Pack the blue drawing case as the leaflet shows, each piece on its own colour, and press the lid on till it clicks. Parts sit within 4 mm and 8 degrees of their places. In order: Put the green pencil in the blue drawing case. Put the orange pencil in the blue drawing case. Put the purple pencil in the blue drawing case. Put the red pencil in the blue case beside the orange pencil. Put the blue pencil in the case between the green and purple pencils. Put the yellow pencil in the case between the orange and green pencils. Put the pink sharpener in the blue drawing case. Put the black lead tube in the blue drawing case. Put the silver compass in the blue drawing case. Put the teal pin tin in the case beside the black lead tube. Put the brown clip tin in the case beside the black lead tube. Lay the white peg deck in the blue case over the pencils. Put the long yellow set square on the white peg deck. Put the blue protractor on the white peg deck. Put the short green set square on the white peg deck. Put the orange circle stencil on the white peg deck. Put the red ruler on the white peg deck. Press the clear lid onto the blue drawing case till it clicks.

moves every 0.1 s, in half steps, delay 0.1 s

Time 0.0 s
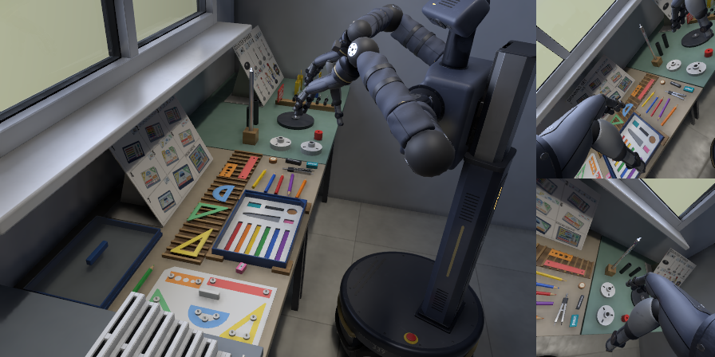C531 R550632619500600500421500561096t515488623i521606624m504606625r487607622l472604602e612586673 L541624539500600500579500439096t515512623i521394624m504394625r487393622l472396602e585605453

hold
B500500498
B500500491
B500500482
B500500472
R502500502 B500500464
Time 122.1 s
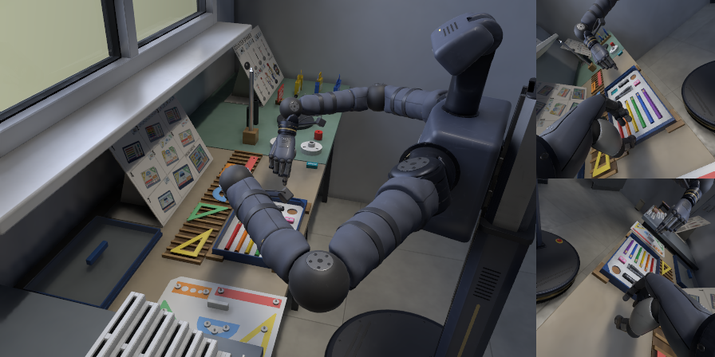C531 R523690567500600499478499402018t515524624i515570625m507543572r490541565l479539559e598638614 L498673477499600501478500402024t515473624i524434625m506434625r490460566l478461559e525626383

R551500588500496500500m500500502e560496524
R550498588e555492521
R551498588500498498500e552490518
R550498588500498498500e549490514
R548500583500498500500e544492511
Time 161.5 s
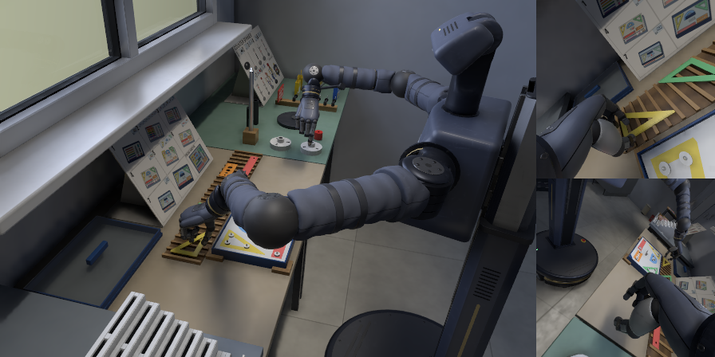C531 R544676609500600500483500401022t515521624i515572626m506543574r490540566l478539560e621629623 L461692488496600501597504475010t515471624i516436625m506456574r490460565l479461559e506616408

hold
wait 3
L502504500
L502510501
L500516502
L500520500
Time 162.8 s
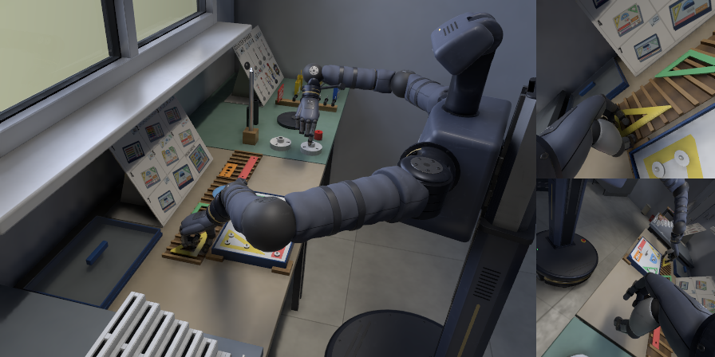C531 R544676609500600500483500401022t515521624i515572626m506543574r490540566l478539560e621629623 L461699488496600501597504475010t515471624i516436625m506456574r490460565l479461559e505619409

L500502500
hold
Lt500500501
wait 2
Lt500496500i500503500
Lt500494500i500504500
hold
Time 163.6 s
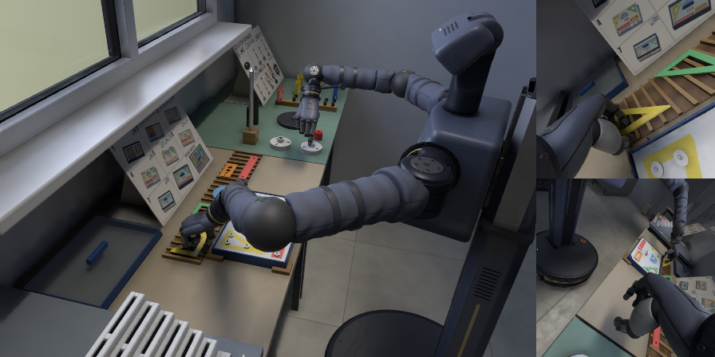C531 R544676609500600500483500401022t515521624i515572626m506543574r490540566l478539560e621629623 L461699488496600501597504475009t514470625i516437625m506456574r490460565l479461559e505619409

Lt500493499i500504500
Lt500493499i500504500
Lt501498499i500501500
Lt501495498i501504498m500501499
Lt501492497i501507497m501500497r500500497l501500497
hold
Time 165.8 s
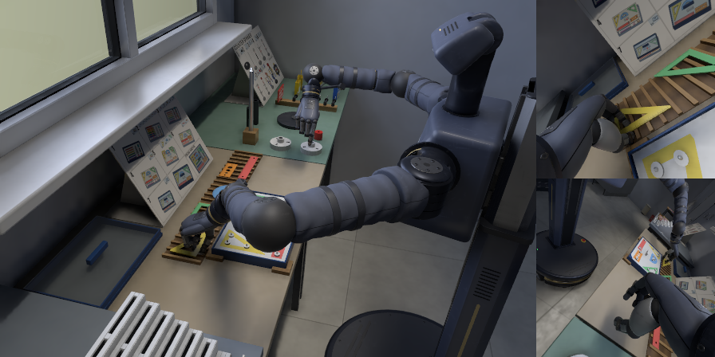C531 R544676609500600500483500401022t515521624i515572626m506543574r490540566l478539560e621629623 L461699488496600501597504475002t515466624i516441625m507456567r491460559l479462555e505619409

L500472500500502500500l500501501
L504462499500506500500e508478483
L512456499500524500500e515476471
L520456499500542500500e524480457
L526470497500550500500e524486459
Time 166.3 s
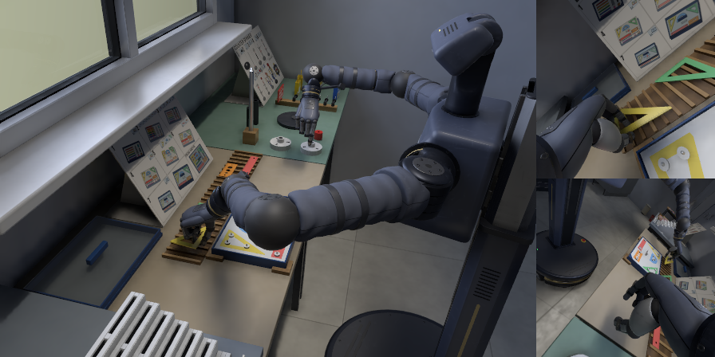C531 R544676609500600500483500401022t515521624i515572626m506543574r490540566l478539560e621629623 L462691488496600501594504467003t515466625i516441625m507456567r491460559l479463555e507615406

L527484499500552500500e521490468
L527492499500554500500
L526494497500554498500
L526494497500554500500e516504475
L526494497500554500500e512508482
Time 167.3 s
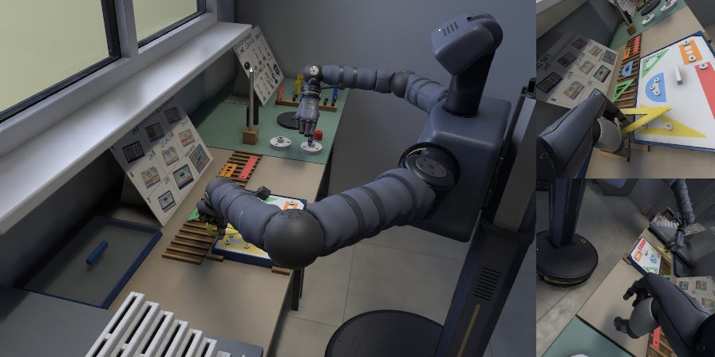C531 R544676609500600500483500401022t515521624i515572626m506543574r490540566l478539560e621629623 L478684487498600503517504402003t515466625i516441625m507456567r491460559l479463555e515615394

L525500500502552500500
L521512501500544500500
L516522500500534500500
L510526499500520500500e493502512
L504522499e494502508
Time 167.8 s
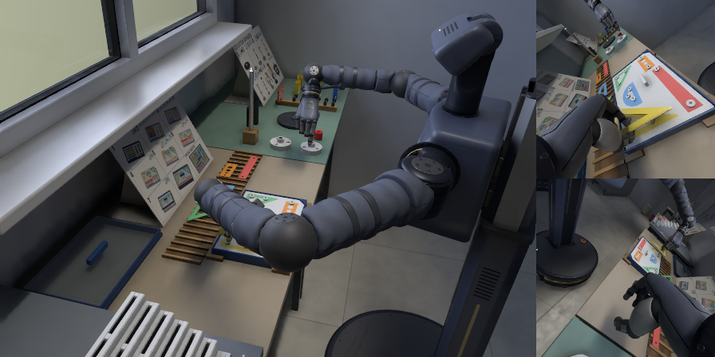C531 R544676609500600500483500401022t515521624i515572626m506543574r490540566l478539560e621629623 L483687487500600505479505402003t515466625i516441625m507456567r491460559l479463555e513618396

L500512500e497502505
Le499500502
hold
hold
hold
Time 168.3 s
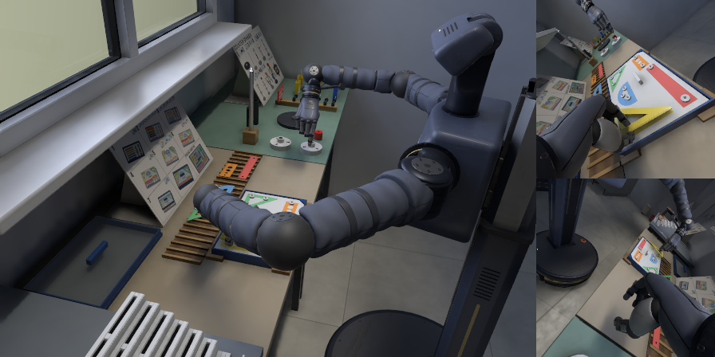C531 R544676609500600500483500401022t515521624i515572626m506543574r490540566l478539560e621629623 L484690487500600505476504403003t515466625i516441625m507456567r491460559l479463555e512618397

L500500500498500499500
L500502500495500497500
L499504502493500496500
L499506502491498496500
L500508500493498498500
L500510500
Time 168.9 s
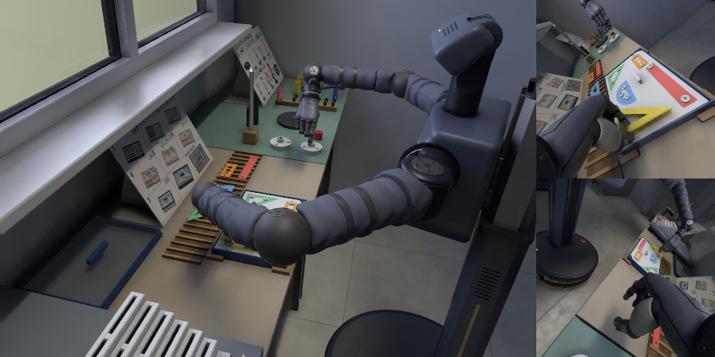C531 R544676609500600500483500401022t515521624i515572626m506543574r490540566l478539560e621629623 L483691487503600499476500403003t515466625i516441625m507456567r491460559l479463555e510618400

L500510500
L500510500
hold
hold
hold
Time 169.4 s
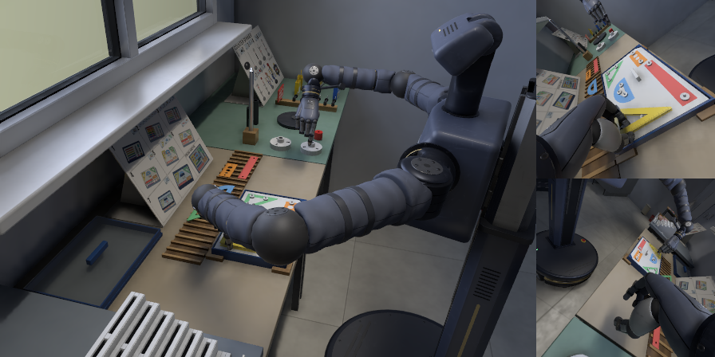C531 R544676609500600500483500401022t515521624i515572626m506543574r490540566l478539560e621629623 L483693487503600498477499403003t515466625i516441625m507456567r491460559l479463555e510618401

hold
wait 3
Lt500497499i500503499
Lt500501500i500501500
Lt500502500i500498500
Lt500503500i500497500
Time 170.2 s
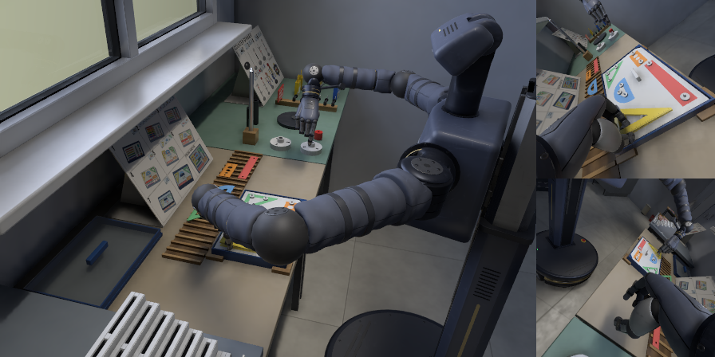C531 R544676609500600500483500401022t515521624i515572626m506543574r490540566l478539560e621629623 L483693487503600498477499403004t515467625i516441625m507456567r491460559l479463555e510618401

Li499497500
Lt500503500r500500501
Lm500500502r500500503l500500501
Li500498501
Lr499499503
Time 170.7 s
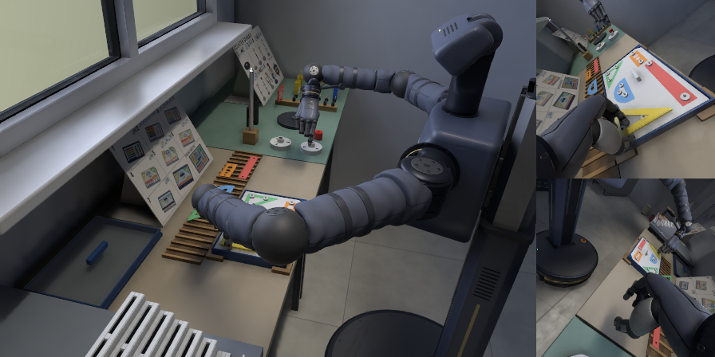C531 R544676609500600500483500401022t515521624i515572626m506543574r490540566l478539560e621629623 L483693487503600498477499403009t515470625i515438625m507456568r491461561l479463556e510618401

Li500499500m500500502r499499503l500499501
L500494500m500500502r500500502
L500488500m500500502
L502476500m500500502r500500501l501499501
L502464500m500500502r500500501
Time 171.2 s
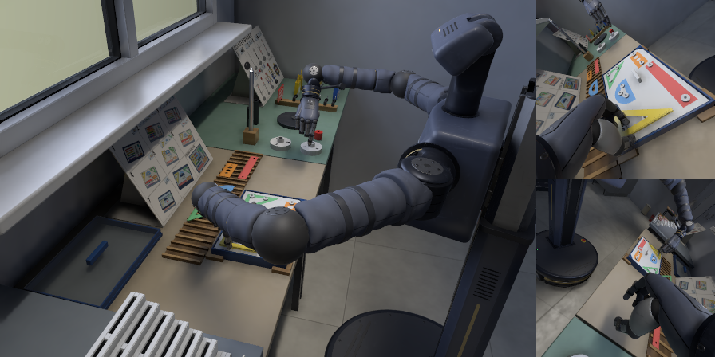C531 R544676609500600500483500401022t515521624i515572626m506543574r490540566l478539560e621629623 L483691487503600498477499403010t515471625i515436625m507456570r490460564l479462557e510618401

L500460500500500502500t501500500m499500502r500500502
L500466500501500504500m499500502l500500501
L502478500l500500501
Lm500500502
Ll500499501
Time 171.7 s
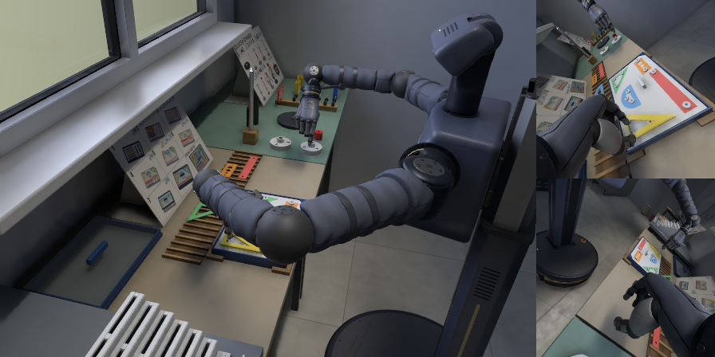C531 R544676609500600500483500401022t515521624i515572626m506543574r490540566l478539560e621629623 L484683487501600499477499403010t515471625i515436625m506456573r490460566l479462559e512616398

hold
hold
L497502519502488500500t500508500i500491500
L491504544502472500500t500516500i500483500
L487508569500456500500t500521500i500478500e476476543
L483508587500446502500
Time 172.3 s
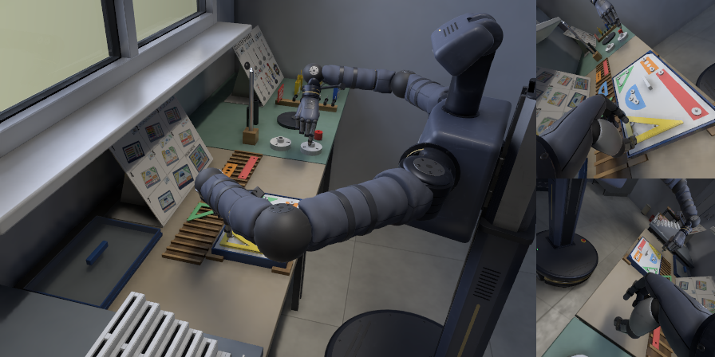C531 R544676609500600500483500401022t515521624i515572626m506543574r490540566l478539560e621629623 L483683492502600500487500401021t515478625i515429625m506456574r490460566l479461560e510615400

L484506589500444502500
R500500500 L486506582500448502500e472470575
L487506578501450504500e476488568
L485508580503448503500t500501500e477514570
L485508585502444501500e477524580
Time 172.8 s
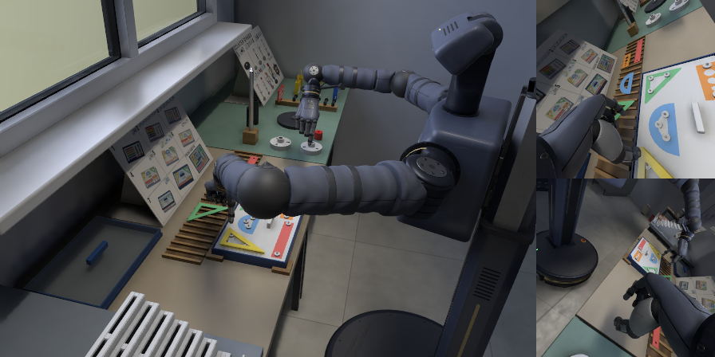C531 R544676609500600500483500401022t515521624i515572626m506543574r490540566l478539560e621629623 L478686517501600500540499408044t515493625i515413625m506456574r490460566l479461560e501609423

L481506596500440502500e479520604
L481506604501436504500e486518621
L481508604501434504500e496516631
L480508600501436504500
L484510589499444502500
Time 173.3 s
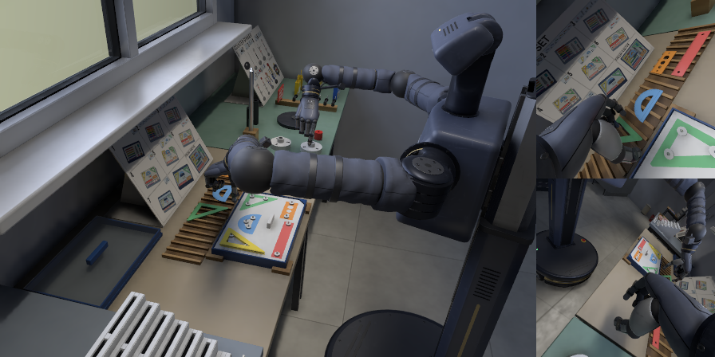C531 R544676609500600500483500401022t515521624i515572626m506543574r490540566l478539560e621629623 L474688541500600501581501441045t515494625i515413625m506456574r490460566l479461560e498613449

L488512573499452502500
L492514548500468502500
L498518523500484502500
L498514507
L498506500500498502500
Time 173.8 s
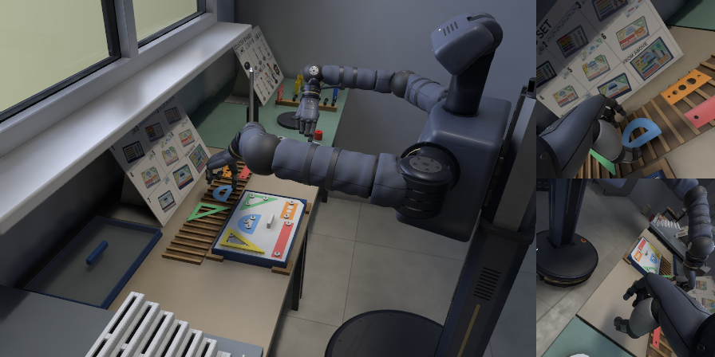C531 R544676609500600500483500401022t515521624i515572626m506543574r490540566l478539560e621629623 L471692557499600500596501474045t515494625i515413625m506456574r490460566l479461560e503619473

hold
hold
hold
L500504498
L500510498
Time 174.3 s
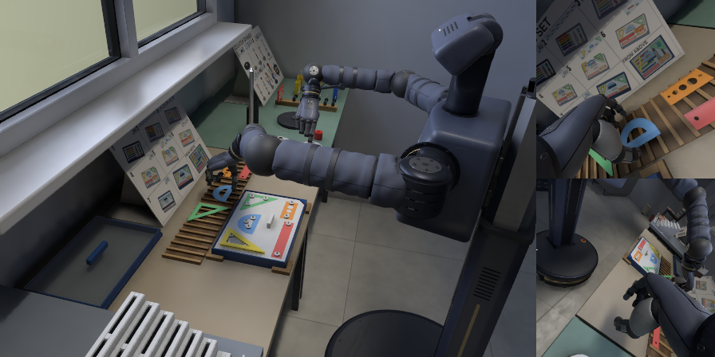C531 R544676609500600500483500401022t515521624i515572626m506543574r490540566l478539560e621629623 L470693557498600500597502475045t515494625i515413625m506456574r490460566l479461560e503620474

L500516498500500498500
L500520500
L500520500
L500516500e502504508
L500512500
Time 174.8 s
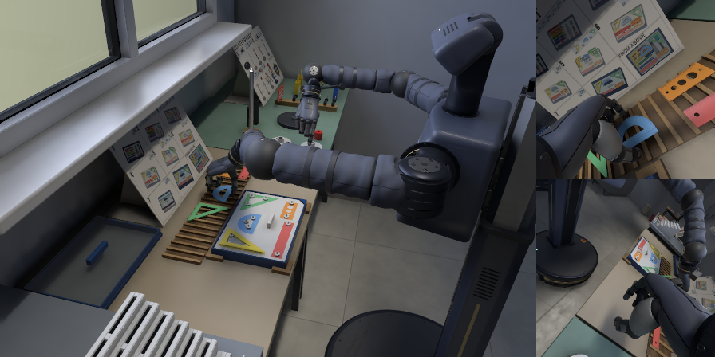C531 R544676609500600500483500401022t515521624i515572626m506543574r490540566l478539560e621629623 L470698557499600500597501474045t515494625i515413625m506456574r490460566l479461560e504623474

L500510500
hold
hold
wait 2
Lt500497500i500505500
Li500506500
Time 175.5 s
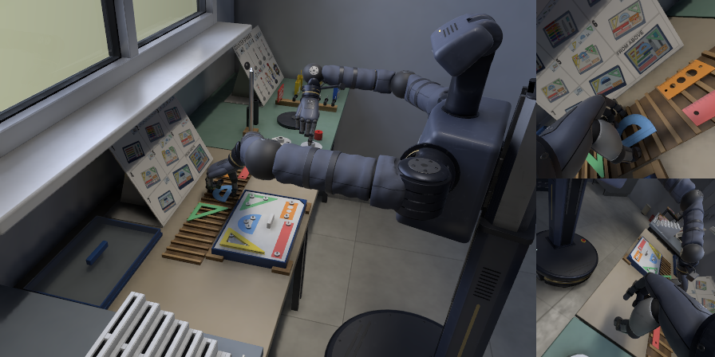C531 R544676609500600500483500401022t515521624i515572626m506543574r490540566l478539560e621629623 L470699557499600500597501474045t515494625i515413625m506456574r490460566l479461560e504623475

Lt500496500
Li500505500
Lt500496500i500505500
Li500505500
Lt500496500i500505500
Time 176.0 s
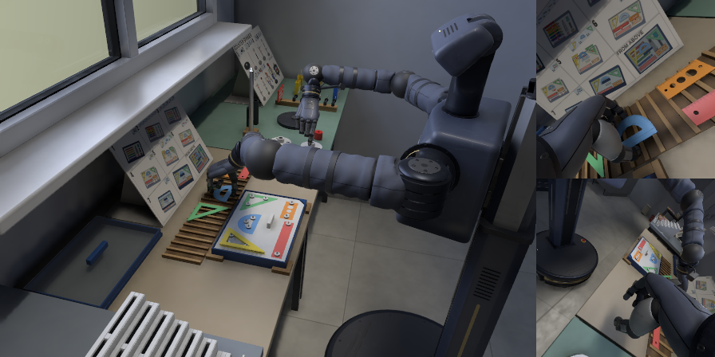C531 R544676609500600500483500401022t515521624i515572626m506543574r490540566l478539560e621629623 L470699557499600500597501474038t515492625i515422625m506456574r490460566l479461560e504623475

Lt500499500i500501500
Lt500495500i500504500m500500498r500499498l500500499
Lt500492499i500506499m500500497r500500497l500500497
Li501507499m500500497
Lt500491500i501508499m500500497r500500497
Lm500500497r500500497l501499498
Lm500500497l501499498
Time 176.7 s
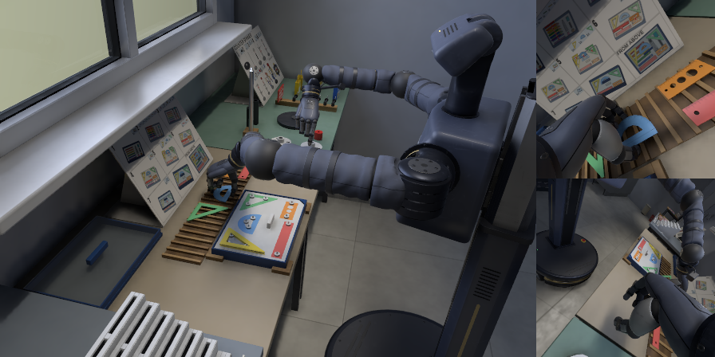C531 R544676609500600500483500401022t515521624i515572626m506543574r490540566l478539560e621629623 L470699557499600500597501475036t515491624i516424625m506456571r491460563l479461557e504623475

Lm500500497r500500497l501499498
Ll501501499
Lt500494500m500500498
hold
Ll501501500
hold
Li500507499
hold
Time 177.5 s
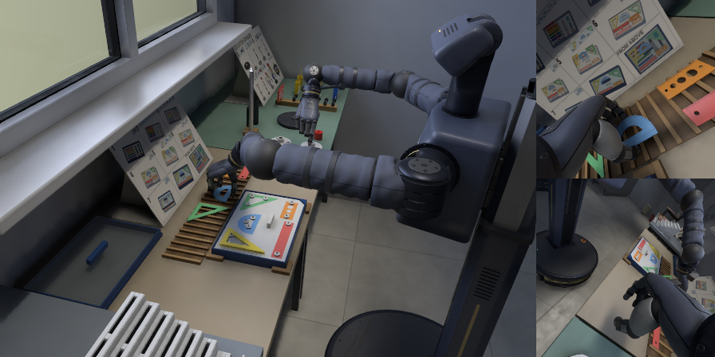C531 R544676609500600500483500401022t515521624i515572626m506543574r490540566l478539560e621629623 L470699557499600500597501475036t515491625i516424625m506456566r491460559l480461554e504623475

hold
hold
hold
L500494500
L500484498
L501464496
